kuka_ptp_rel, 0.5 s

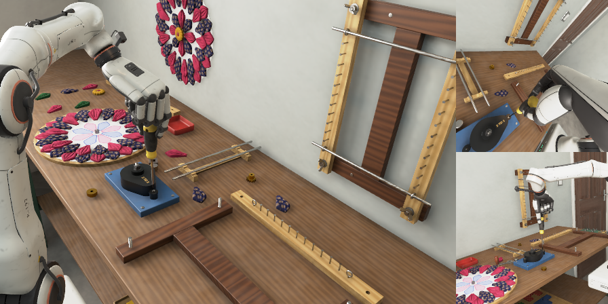R joints -48 1 93 -80 122 67, 462 227 1036, 4 -3 -100, 47 -88 5, 12, tips 24 43 176, 22 89 178, 9 64 89, -14 61 79, -31 59 72. Torso joints 335. Base. Camera -7 -596 1524, 58 64 -50, 76 -64 5

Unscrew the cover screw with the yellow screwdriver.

PTP_REL {A1 1.66, A2 7.24, A3 -8.07, A4 -8.63, A5 18.57, A6 0.12}
GRIP(0.0)
